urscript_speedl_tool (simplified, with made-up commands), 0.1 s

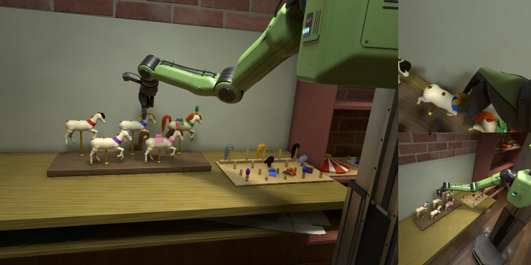R -203 220 1097, -2 100 7, -20 -8 98, 14, tips 15 27 124, 15 66 125, 7 45 63, -10 43 56. Base. Camera 412, 2 25 97, 100 -7 0

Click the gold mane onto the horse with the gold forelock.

speedl(in_tool([0.000, 0.000, 0.000, 0.00, 0.00, 0.00]), a=5)
rq_move(222)
set_thumb([0.000, -0.041, 0.010])
set_index([-0.010, 0.051, 0.010])
set_middle([0.000, 0.000, 0.000])
set_ring([0.000, 0.000, 0.000])
set_base([0.000, 0.000, 0.00])
